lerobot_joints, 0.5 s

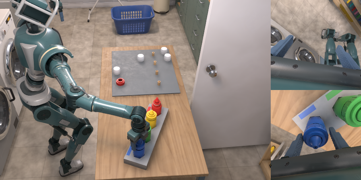R joints 69 100 -77 52 -82 86 -154, 204 -775 922, 1 -1 -100, 96 27 1, 66. L joints 132 87 -99 126 -68 115 -136, 286 366 1077, 1 0 -100, 0 -100 0, 110. Torso joints 353. Base. Camera -250 -1434 2017, 40 61 -68, 83 -55 0
{"right_j1.pos": 68.9, "right_j2.pos": 100.5, "right_j3.pos": -76.7, "right_j4.pos": 52.2, "right_j5.pos": -82.2, "right_j6.pos": 85.7, "right_j7.pos": -154.0, "right_grip.pos": 60, "left_j1.pos": 132.2, "left_j2.pos": 87.2, "left_j3.pos": -98.8, "left_j4.pos": 125.8, "left_j5.pos": -67.6, "left_j6.pos": 115.0, "left_j7.pos": -136.5, "left_grip.pos": 100, "t1.pos": 353.4, "forward.pos": 0.0, "left.pos": 0.0, "turn_left.pos": 0.0}

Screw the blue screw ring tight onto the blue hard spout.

{"right_j1.pos": 68.6, "right_j2.pos": 100.5, "right_j3.pos": -76.5, "right_j4.pos": 52.2, "right_j5.pos": -82.0, "right_j6.pos": 85.7, "right_j7.pos": -159.5, "right_grip.pos": 42, "left_j1.pos": 132.2, "left_j2.pos": 87.2, "left_j3.pos": -98.8, "left_j4.pos": 125.8, "left_j5.pos": -67.6, "left_j6.pos": 115.0, "left_j7.pos": -136.5, "left_grip.pos": 100, "t1.pos": 353.4, "forward.pos": 0.0, "left.pos": 0.0, "turn_left.pos": 0.0}
